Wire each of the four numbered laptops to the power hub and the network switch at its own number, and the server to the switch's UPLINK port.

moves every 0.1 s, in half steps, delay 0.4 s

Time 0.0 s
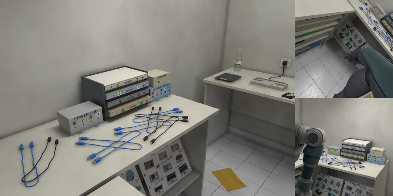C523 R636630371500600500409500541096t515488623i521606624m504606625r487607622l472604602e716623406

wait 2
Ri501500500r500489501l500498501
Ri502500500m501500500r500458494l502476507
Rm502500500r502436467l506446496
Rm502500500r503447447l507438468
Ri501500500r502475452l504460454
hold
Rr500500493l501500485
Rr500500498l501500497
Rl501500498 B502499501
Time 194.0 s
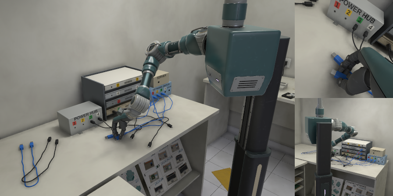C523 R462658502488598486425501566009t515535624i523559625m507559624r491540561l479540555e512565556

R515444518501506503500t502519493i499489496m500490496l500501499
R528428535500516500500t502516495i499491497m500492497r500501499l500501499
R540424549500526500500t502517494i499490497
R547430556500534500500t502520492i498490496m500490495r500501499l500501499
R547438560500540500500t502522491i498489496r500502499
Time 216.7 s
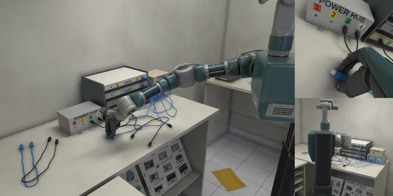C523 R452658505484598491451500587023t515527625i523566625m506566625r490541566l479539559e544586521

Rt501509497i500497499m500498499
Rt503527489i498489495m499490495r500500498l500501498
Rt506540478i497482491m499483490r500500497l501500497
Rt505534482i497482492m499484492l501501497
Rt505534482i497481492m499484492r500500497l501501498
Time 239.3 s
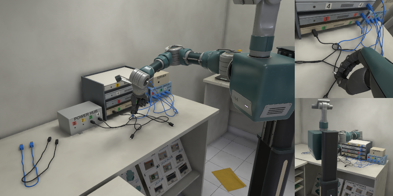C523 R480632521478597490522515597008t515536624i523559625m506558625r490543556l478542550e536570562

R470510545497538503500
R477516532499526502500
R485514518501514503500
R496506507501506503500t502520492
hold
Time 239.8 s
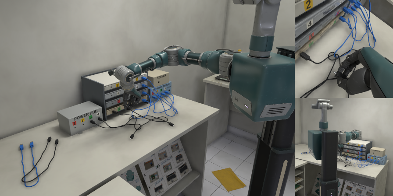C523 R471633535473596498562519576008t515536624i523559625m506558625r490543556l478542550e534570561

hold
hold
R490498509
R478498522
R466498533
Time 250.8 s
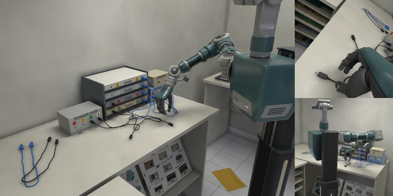C523 R525643541511599488425500433025t515527624i524567626m506566625r490540566l479539560e606558580

R518544479
R509536486
R504528493
R501518496
R501508498
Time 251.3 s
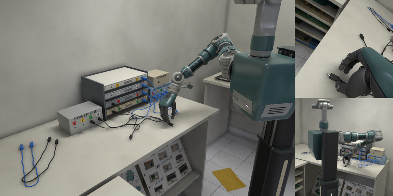C523 R530652535511599489426501433025t515527624i524567626m506566625r490540566l479539560e604559581

R501502498
Rm500500501
hold
Rt500501501i500496500m500499501
Rt500507501i500494500m500493501
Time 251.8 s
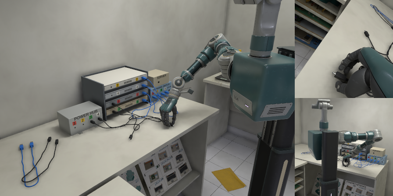C523 R530658534511599489426500433025t515527624i524567626m506566625r490540566l479539560e600560581

R501502498t500510500m500496500
Rt500506500i500494500m500495500
Rt500505500i500494500m500495500
Rt501512496i499493498m499494498r500500499l500500499
Rt503528487i498487494m499488494r500500497l501500498
Rt505536481i497484492m499485492l501500497
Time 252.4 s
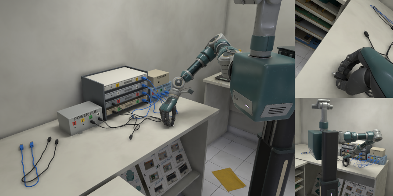C523 R530658534510599489426500433013t515534625i524562626m507561625r490540566l479539560e600560581

Rt504530486i497486494m499487494r500500497
Rt504530485i497483493m499485493r500500497l501500497
Rr500500497
Rt504529486i497484494r500500497l500500498
Rt503528487i496485494m498486494r500500497l500500498
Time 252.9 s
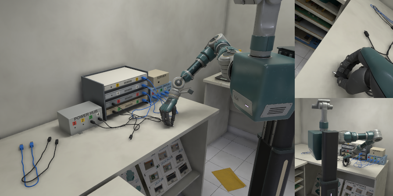C523 R530658534511599489426500433007t515537624i524559625m507559624r490540564l479539557e600560581

Rt503527488i497486495l500500498
R501498496t503526489i498486495m498487495r500501497l500501498
R499480497500498500500t503525489i498487495m498488495
R492460497500492500500t503521492i498489496m498489496l500501499
R482446496501478498500t502515495i499492497m499492497r499501499l500501499e506510500
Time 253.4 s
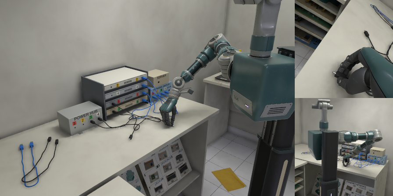C523 R530658534511599489426500433007t515537624i523559625m507559624r490540559l479539554e600560581

R473444497501462498500t502514495m500493497
R467448497501450498500t502515495r499501499l500501499
R464456494503446497500t502517494m499493496r500501499l500501499
R464462494503444497500t502520493i498490497m499491496r500502499
R466466495503444499500t502518493i498491497m499492496
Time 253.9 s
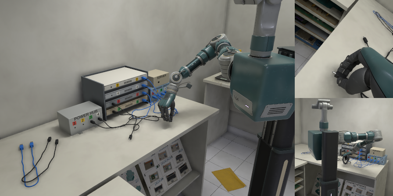C523 R528649534513599491434501425008t515536624i524559625m506559625r490541557l478540552e602560581

R468470496503444499500t502516494i498492497m500493497
R470474496504444499500
R470476494504444499500t501515495
R470476494504444499500t501516494
R472478497504444499500t501517494i499491497m499492497
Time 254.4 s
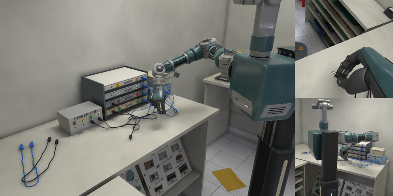C523 R519639534517599500480504402008t515536624i524559626m506559625r490543556l478542551e587565582

R472480497504446499500
R472480497504446501500t502518494
R473482497506444502500m500492496e436498476
R473482497506444502500t502517494
R472482497504444501500
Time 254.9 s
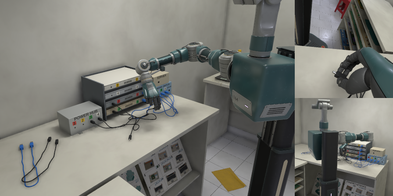C523 R510633534514598512532507406008t515536624i524559625m506559625r490543556l478542551e567569579

R473484497503444503500t501516494i498492497
R473484499503444503500t501515494
R473484499503444503500m499493497
R471486499503444503500
R469486498503446505500t502518493i499491497m499492496
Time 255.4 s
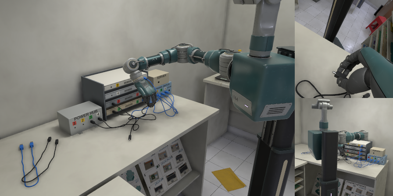C523 R501628534504598520575511435008t515536624i524559625m506559625r490543556l478542551e551569572

R468486500503446505500t502520493i499490497m500491496
R468486502503444505500t502521492i498490496m500490495
R468486502503444505500
R465488503503444505500t502520492
R463488504501444504500
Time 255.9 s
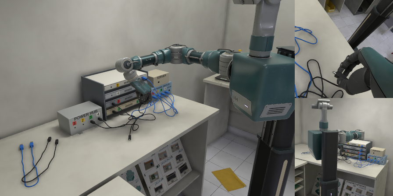C523 R491624535489597520597515481008t515536624i524559625m506559625r490543556l478542551e541569566

R458490505501444504500t502521492
R456492506501446504500
R453496507501450504500t502522491i499489496
R454500510499454504500t503525490i498488496m499488495
R463506511499464502500t502522491i499490496m499490495
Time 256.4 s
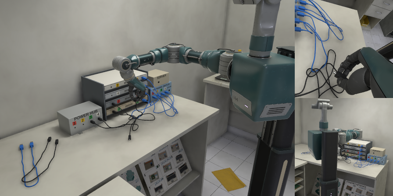C523 R481621536477596512593518533008t515536624i523559625m507558625r490543556l478542551e536567562

R475510511499476502500t503524490i498488496m499488494
R487508506499488502500t502522492i498489496m499489495
Rt502518493i498491497m499491496
hold
Rt502517494
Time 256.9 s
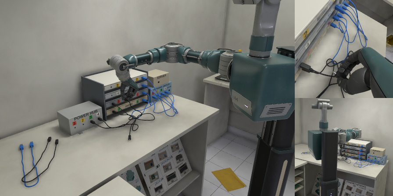C523 R468622538472596501571520567007t515536624i524559625m506559625r490543556l478542551e533566560

Ri499492497m500492496
hold
R505498497
hold
hold
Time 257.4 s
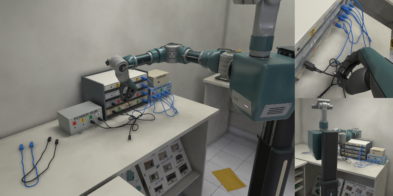C523 R467623539471596500569521569008t515536624i523559625m506559625r490543556l478542551e534566560

hold
R490500509
R478502520502500501500
R468502532
R461502540
R461500540
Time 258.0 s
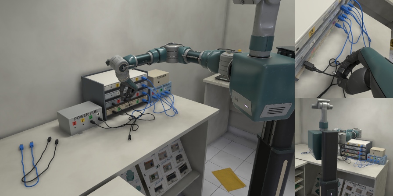C523 R467623539471596500569521569008t515536624i524559625m506559625r490543556l478542551e534566560

R466500533
R477498524
R485498514
R491498508m500491496
R496498505
